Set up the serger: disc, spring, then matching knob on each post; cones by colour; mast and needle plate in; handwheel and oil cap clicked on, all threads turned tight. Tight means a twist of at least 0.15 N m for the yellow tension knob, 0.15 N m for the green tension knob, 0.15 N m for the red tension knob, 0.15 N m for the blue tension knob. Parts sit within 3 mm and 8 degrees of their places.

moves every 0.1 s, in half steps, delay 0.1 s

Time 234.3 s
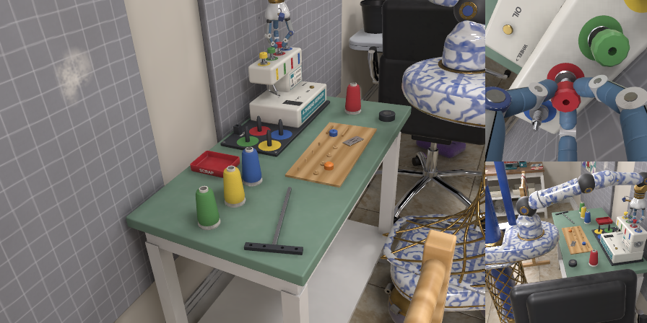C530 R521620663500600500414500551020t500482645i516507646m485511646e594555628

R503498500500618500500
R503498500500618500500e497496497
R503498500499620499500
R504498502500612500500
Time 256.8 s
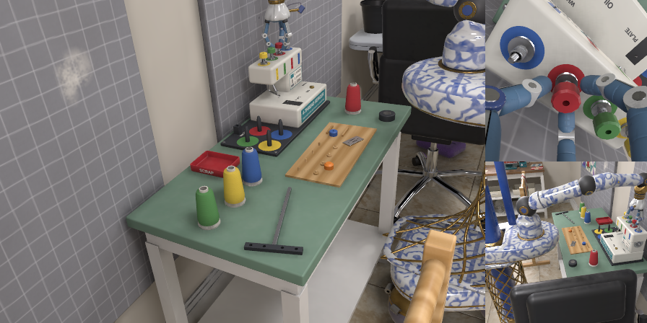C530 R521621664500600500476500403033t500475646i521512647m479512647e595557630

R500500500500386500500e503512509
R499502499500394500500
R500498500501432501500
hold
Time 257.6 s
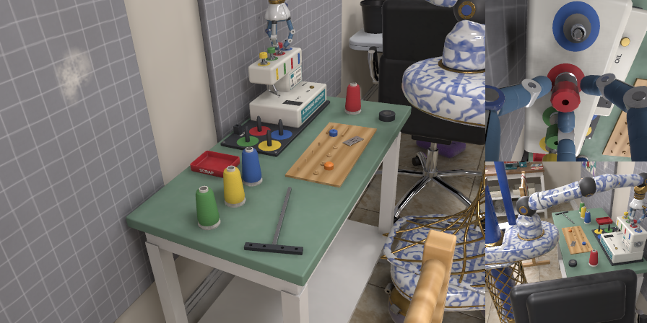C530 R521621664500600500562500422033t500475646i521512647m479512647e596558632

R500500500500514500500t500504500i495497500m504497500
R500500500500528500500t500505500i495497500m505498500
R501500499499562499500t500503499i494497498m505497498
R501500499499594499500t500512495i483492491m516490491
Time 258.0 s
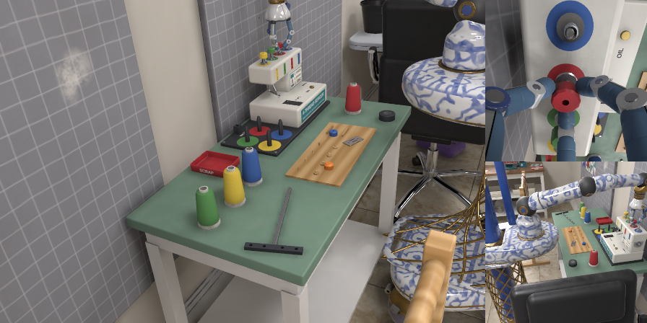C530 R521621664500600500549500413024t500480647i517509648m483510647e596558632

R500500500500608500500t500520489i474488482m525484482
R500498500500610500500t500522488i471487480m527482480
R500498500500612500500
R500498500500612500500t500520489i471489481e497498497
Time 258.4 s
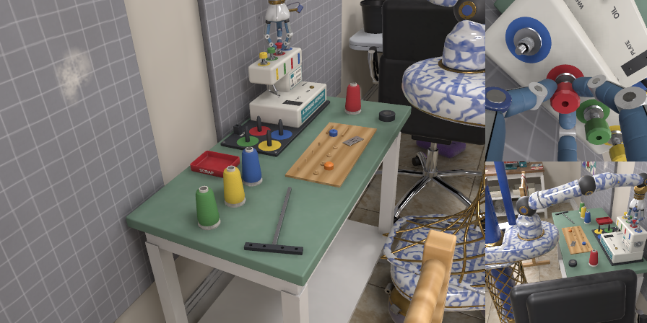C530 R521621663500600500474500403020t500482646i516506646m485511646e595557630

R501498501500612500500t500518491i473491484m523482484
R501498501499612501500t500513493i478495488m517484488
R501498501500612500500i477496488
R501498501499612499500t500515492i474495485m519481485
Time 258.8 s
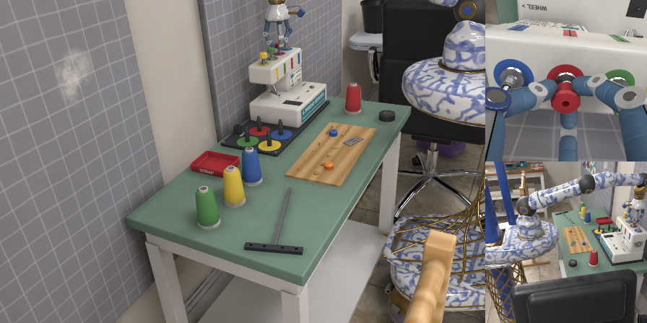C530 R521621663500600500413500451020t500482645i517505646m486512646e595555629

R501498501499614499500t500517491i470494483m521478483
R501498501500608500500t500519489i467494480m522476480
R501498501500584500500i466496480m521474481
R500498500500496500500i465498480m519473481
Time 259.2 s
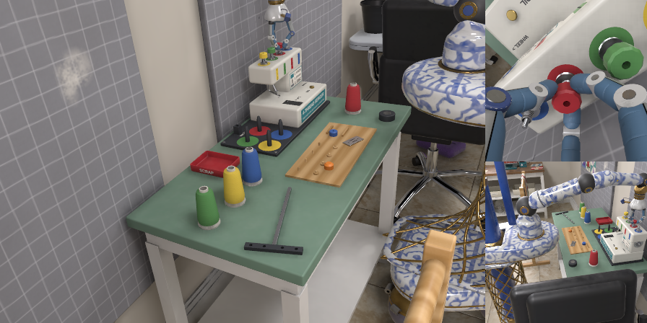C530 R521621664500600500403500526020t500483645i519502646m489514645e593555628

R500498500i464499480m518471481
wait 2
Rt501519490i466499480m520472480
Rt501517491i468496481m521476481
Rt500508497i486496494m509488494
Rt500499500i500500501m501500500
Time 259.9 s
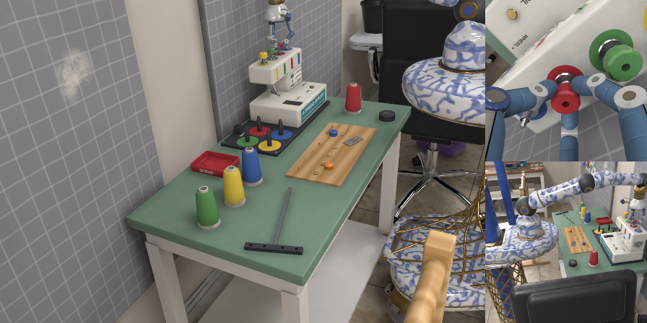C530 R521621663500600500401500516020t500482645i517504646m486513646e593555627

Ri501501500m499500500
Rt500499500m498500500
R501488501500500500500t500498500i500502499m498500500
R501470499500498500500t500496500i502503500m496501500
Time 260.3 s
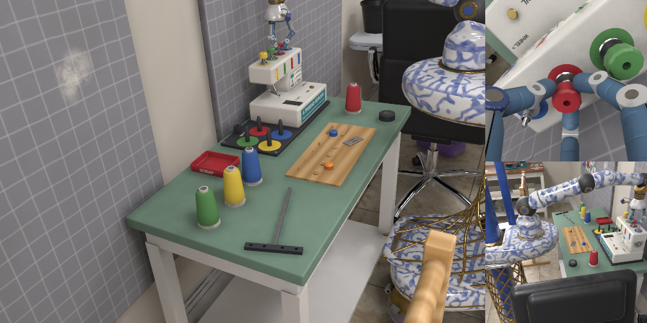C530 R521621664500600500401500516025t500480646i520505646m485514646e593555627

R506452489500492500500t500494500i504507499m493501500
R513444476500486500500i504508499m494500500
R524458456500478500500t500497501i502506500m495499500
R535482432500472500500
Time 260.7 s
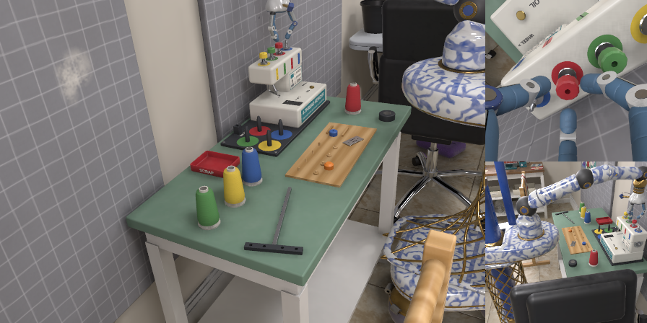C530 R523611660500600501400500509036t500474646i524512646m479515646e595549626

R542510419499468499500
R544530418499464499500e550444497
R541542423497462500500
R539546428497462500500
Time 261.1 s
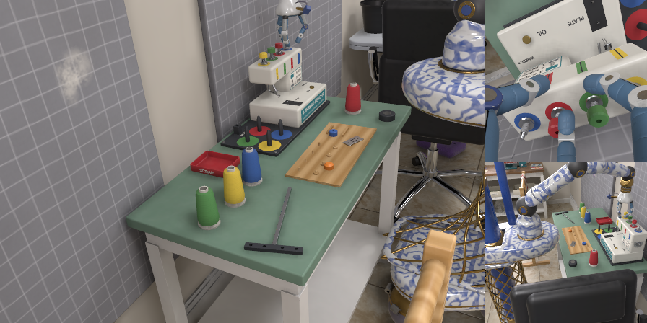C530 R531615644500600501401500485038t500473646i524514646m477514646e606534625

R536546433499462499500
R533548436499460499500
R532550440499460501500
R532548440499462501500
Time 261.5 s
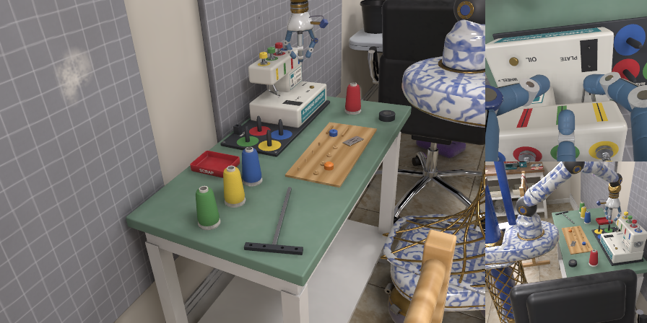C530 R538625630500600501410500457038t500473646i524514646m477514646e611529624

R532550443500462500500
R530552442499462499500
R530556442499462499500
R532558440500462500500e490512504
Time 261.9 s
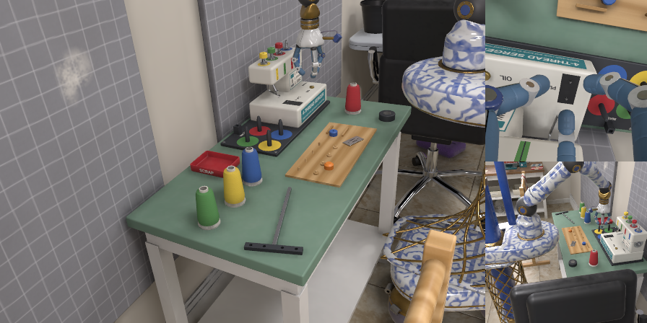C530 R544636618500600500425500434038t500473646i524514646m477514646e612528623

R533562439500460500500e486516502
R535564437500460500500
R535570435499462499500
R533574433499466499500
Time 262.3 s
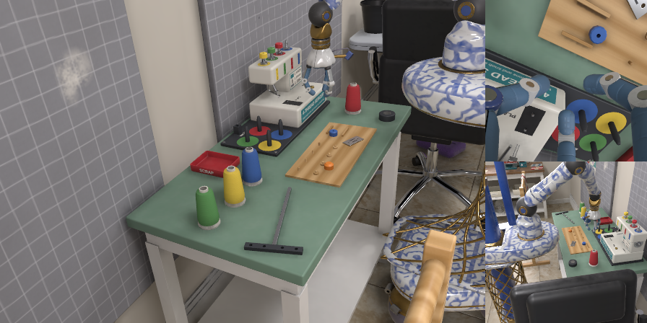C530 R551649605500600501447501415038t500473646i524514646m477514646e608531623

R530570444500472500500
R525558457499480501500
R516546474499490501500
R506538489500496500500
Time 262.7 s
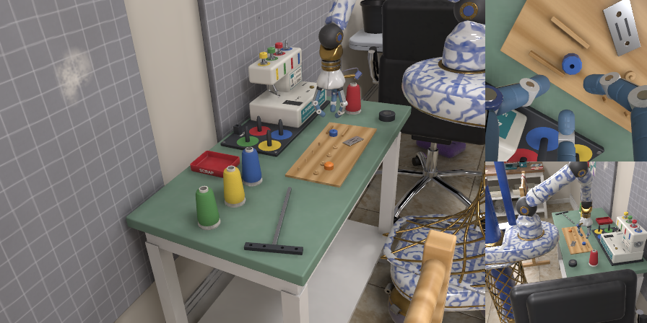C530 R557663594500600500463500407038t500473646i524514646m477514646e600535619

R500524497
hold
hold
hold
R500500500
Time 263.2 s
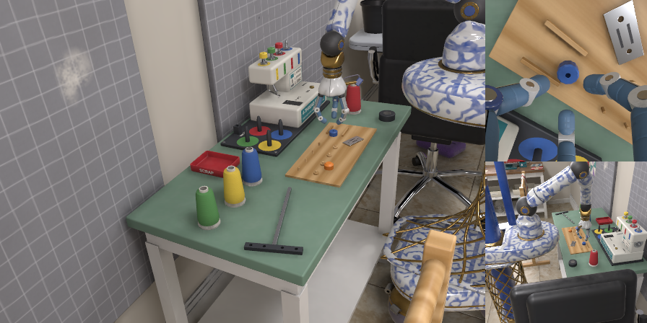C530 R557667594500600500464500407038t500473646i524514646m477514646e596538618

R500502500
R501510499
R503520497
R503530497
R501534499
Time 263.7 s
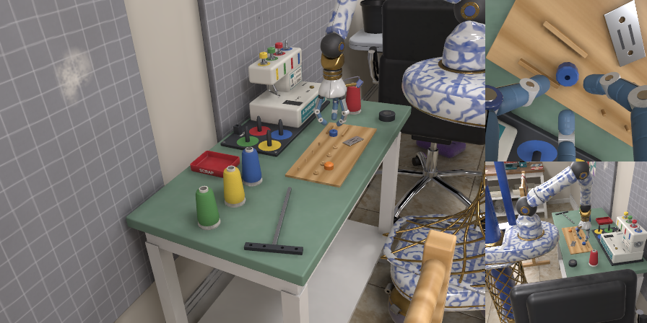C530 R557670593500600500464500407038t500473646i524514646m477514646e595540618

R500534500e483526502
R501530501
R501524501
R501516499
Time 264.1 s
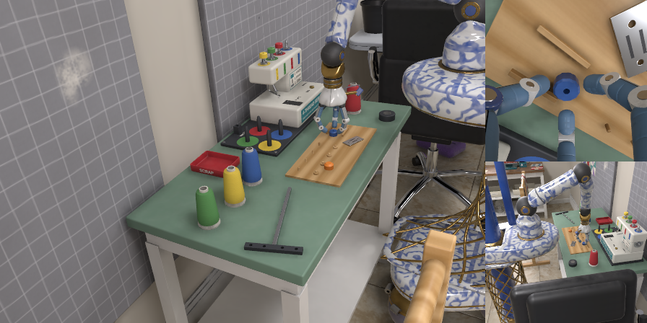C530 R557677593500600500464500407038t500473646i524514646m477514646e592545618

hold
R500502500
hold
hold
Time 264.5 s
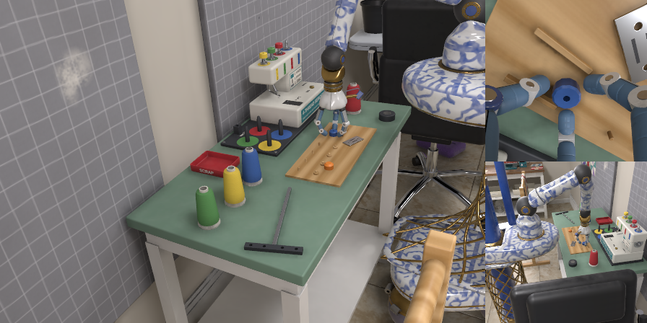C530 R557679593500600500464500407038t500473646i524514646m477514646e590546617

Rt500504500i498499500m502498500
Rt500505500i497498500m503498500
Rt500505500i497498500m503498500
Rt500505500i497498500m504498500
Rt500505500i497498500m504498500
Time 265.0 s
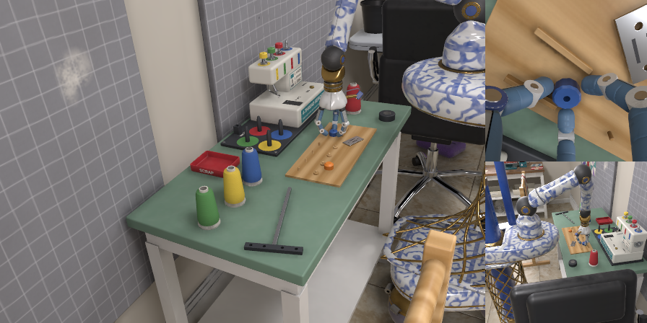C530 R557679593500600500464500407031t500478646i522512646m479512646e590546617

Rt500505500i497498500m504498500
Rt500505500i496498500m504498500
Rt500502499i498499499m501499499
Rt500510495i487493494m513492493
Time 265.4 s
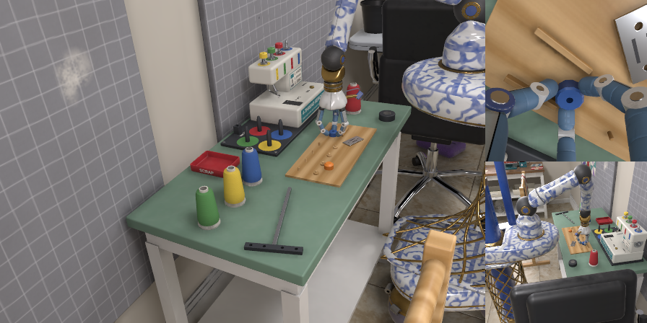C530 R557679593500600500464500407024t500483647i519511647m483511647e590546617

Rt500518490i477486486m523486486
R500494500t500522487i472484481m528484481
R500480500i473484482m527485482
R500462503500498500500m526486482
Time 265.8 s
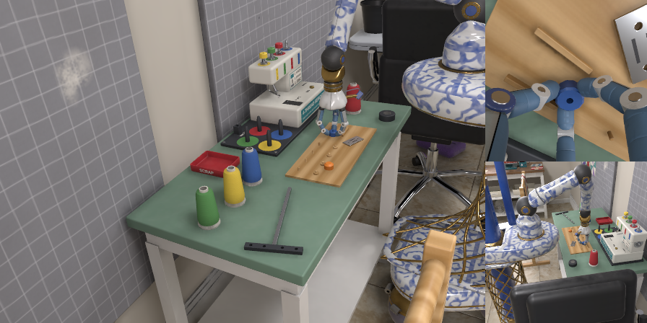C530 R557679593500600500464500407020t500485646i518510646m484508645e591546617

R495442510500492500500t500520489i474484483m526487483
R491428522500486500500t500514493i481488489m519492489
R484418542500480500500t500515492i479486487m521490488
R480414557500476500500t500518490i477485484m524489485
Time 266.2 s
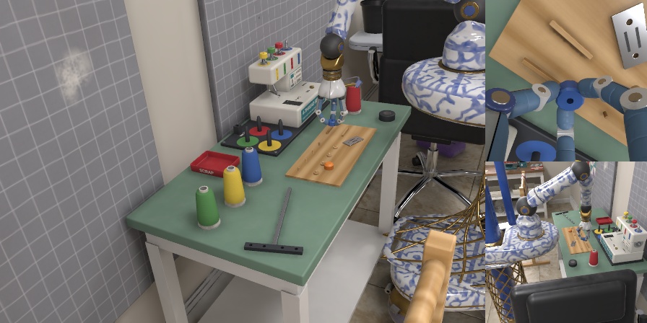C530 R557667595500600500469500405020t500485646i517511646m484508645e597539620

R477416566500472500500t500520489i474483482m526487483
R475420570500468500500t500520488m527487482
R474424574500466500500
R471428577500464500500
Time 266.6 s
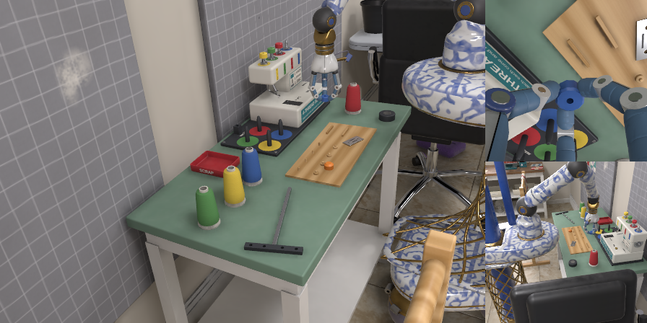C530 R552650608500600500488500401020t500485645i518510646m484508645e609533627

R471432577500464500500
R472436578500464500500e529512531
R472440578500464500500
R472442581500462500500
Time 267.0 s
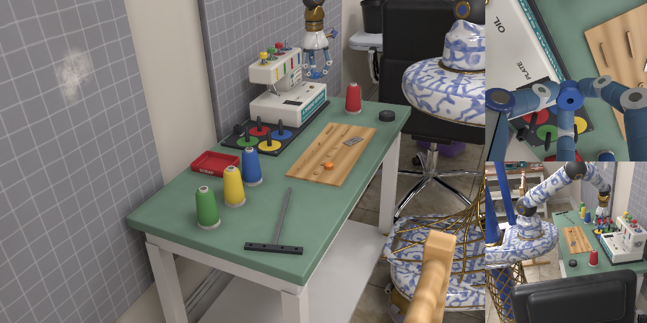C530 R547635624500600500514500401019t500485645i518510646m484509645e617534633

R471442580501462501500
R470444583501464501500t500520489m527488483
R470446585501464501500
R469448590503464500500
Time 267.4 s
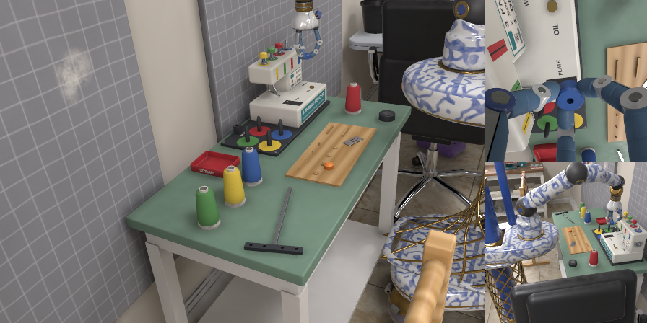C530 R541623641500600500540500408019t500485645i518510646m484509645e619538638

R467450591503466500500
R465456591501468501500
R464464594501472501500
R469478590503476500500
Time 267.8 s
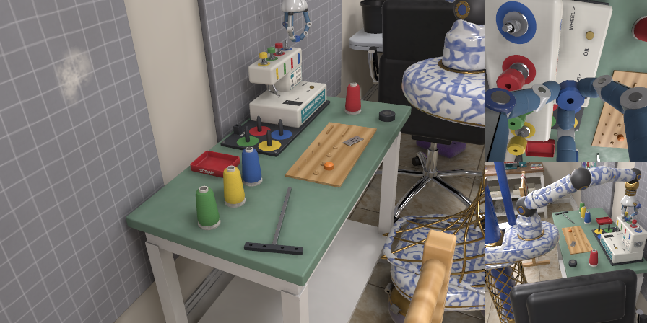C530 R535612659500600499561499421020t500485645i518510646m485509645e613545639

R474500574503480500500
R480518555503486500500
R488530531503492500500
R494530511503496500500i473483481m527489482
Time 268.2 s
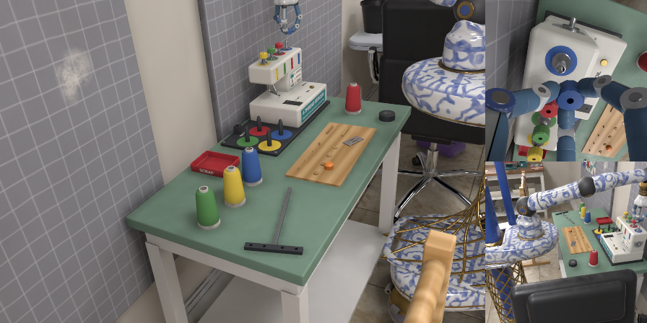C530 R529611675500600499572499430020t500485645i518510646m485509645e599558635

R499518501
R500506500
hold
hold
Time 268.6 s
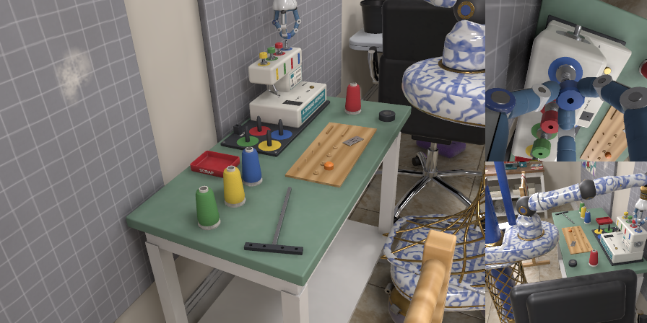C530 R529615676500600500573500432019t500485645i518510646m485509645e598560635

R499500501
R496502501
R494506503
R496508501
R497510500
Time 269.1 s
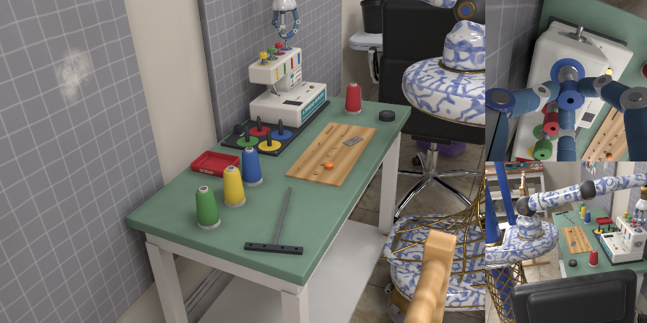C530 R528616677500600500573500432019t500485645i518510646m485509645e597562634

R500510500
R500510500
R500510500
R500508500
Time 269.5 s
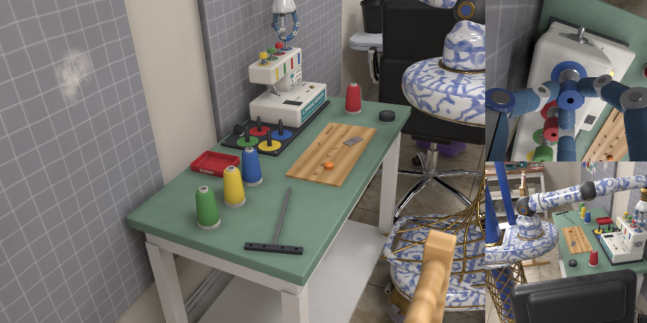C530 R528618677500600500573500432019t500485645i518510646m485509645e597563635

hold
hold
R501502501500514500500
R501502501500530500500
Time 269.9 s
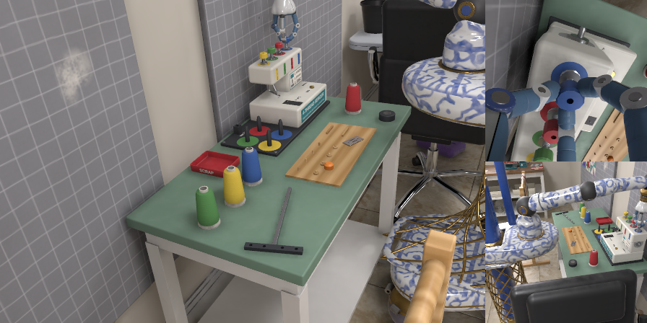C530 R528619677500600500572500431020t500485645i518510646m485509645e597563635

R503502503500554500500
R503504503500576500500
R504502504500598500500i471487481m525486483
R504502504499612499500i470490481m523484483e504504502
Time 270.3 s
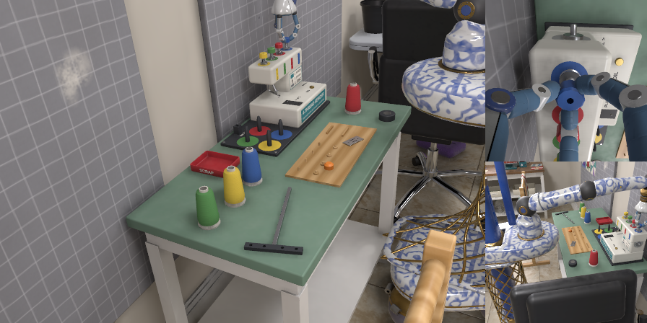C530 R528619677500600500544500410020t500485645i520506645m487512645e597562635

R506502503497620500500
R507502502499620501500t501519489i469491482m523482484
R507502502500620500500
R506502500499620499500
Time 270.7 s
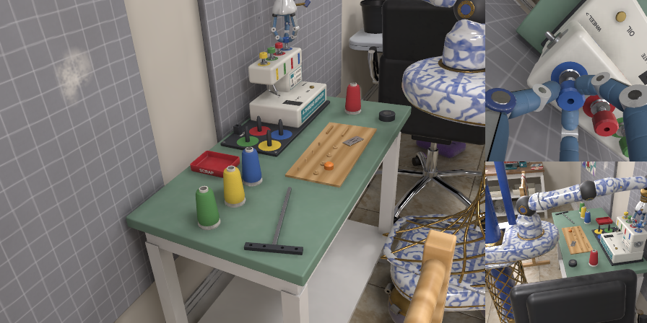C530 R529619677499600500454500411020t500485645i519507645m486512645e599560636

R504502499499620499500t501519489m524481482
R504502499500620500500
R504504499500618500500t501519489i469491481
R504502499497618500500
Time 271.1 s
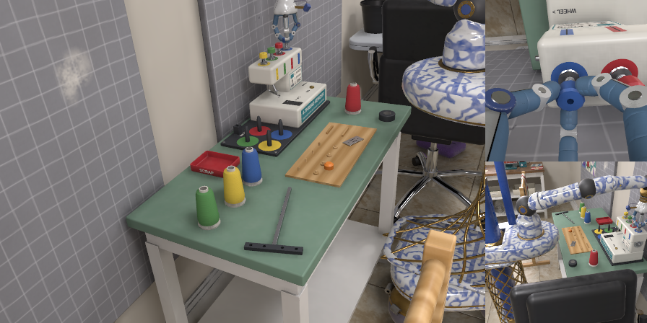C530 R529619677500600501406500467020t500486645i519508645m485512645e599558635

R503502497497620500500e503498500
R501504499500620500500
R501502499500618500500
R500502497499618499500
